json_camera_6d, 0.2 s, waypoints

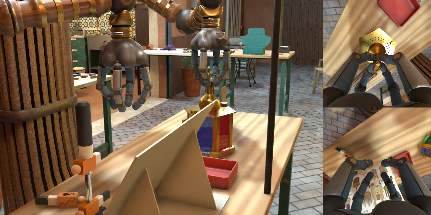R -102 -12 1021, 2 97 25, 99 2 -16, 40, tips 0 -30 179, 30 0 179, 0 30 179, -30 0 179. L 166 -92 1254, 2 97 24, -49 22 -85, 22, tips 0 21 180, 21 0 180, 0 -21 180, -21 0 180. Base. Camera 474, -2 -97 -24
{"right": {"position": [-0.102, -0.012, 1.021], "rotation": [0.162, -0.246, 0.956, 0.987, 0.021, -0.162], "gripper": 0.040, "thumb": [0.000, -0.030, 0.179], "index": [0.030, 0.000, 0.179], "middle": [0.000, 0.030, 0.179], "ring": [-0.030, 0.000, 0.179]}, "left": {"position": [0.166, -0.092, 1.254], "rotation": [0.874, 0.102, -0.476, -0.486, 0.220, -0.846], "gripper": 0.022, "thumb": [0.000, 0.021, 0.180], "index": [0.021, 0.000, 0.180], "middle": [0.000, -0.021, 0.180], "ring": [-0.021, 0.000, 0.180]}, "base": [0.000, 0.000, 0.000]}

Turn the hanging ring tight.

{"right": {"position": [-0.102, -0.012, 1.021], "rotation": [0.162, -0.245, 0.956, 0.987, 0.021, -0.162], "gripper": 0.040, "thumb": [0.000, -0.030, 0.179], "index": [0.030, 0.000, 0.179], "middle": [0.000, 0.030, 0.179], "ring": [-0.029, 0.000, 0.179]}, "left": {"position": [0.167, -0.091, 1.254], "rotation": [0.770, 0.142, -0.622, -0.637, 0.198, -0.745], "gripper": 0.005, "thumb": [0.000, 0.011, 0.173], "index": [0.006, 0.000, 0.171], "middle": [0.000, -0.003, 0.170], "ring": [-0.006, 0.000, 0.171]}, "base": [0.000, 0.000, 0.000]}
